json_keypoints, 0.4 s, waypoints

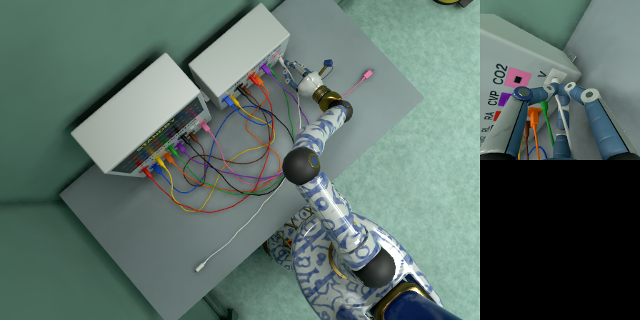R 662 -272 56, 96 0 -29, -29 0 -96, 0, tips 0 -8 144, 2 0 144, -1 8 144. Base. Camera 454 126 1274, 6 -5 -100, -66 -75 0
{"arm": {"points": [547.8, -272.5, 90.9, 665.4, -272.3, 65.1, 659.6, -272.4, 46.0], "thumb": [0.0, -7.5, 144.3], "index": [1.9, 0.1, 143.6], "middle": [-0.8, 8.0, 143.7]}, "base": [0.0, 0.0, 0.000]}

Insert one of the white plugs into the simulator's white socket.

{"arm": {"points": [556.6, -269.2, 90.0, 674.3, -269.0, 64.3, 668.4, -269.0, 45.2], "thumb": [0.0, -12.3, 146.8], "index": [6.0, 3.7, 146.5], "middle": [-5.4, 2.9, 146.7]}, "base": [0.3, -0.1, 0.000]}
